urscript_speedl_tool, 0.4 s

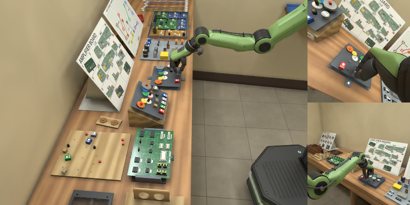R 101 841 1249, 1 100 5, -99 0 12, 0, tips 15 35 124, 16 53 126, 6 44 74, -10 40 66. Base. Camera 894, -1 64 77, 100 2 0

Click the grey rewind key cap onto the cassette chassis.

speedl(in_tool([0.001, 0.000, 0.008, 0.00, 0.00, 0.00]), a=5)
rq_move(254)
set_thumb([0.000, 0.014, 0.000])
set_index([0.000, 0.000, 0.000])
set_middle([0.000, 0.000, 0.000])
set_ring([0.000, 0.000, 0.000])
set_base([0.000, 0.000, 0.000])
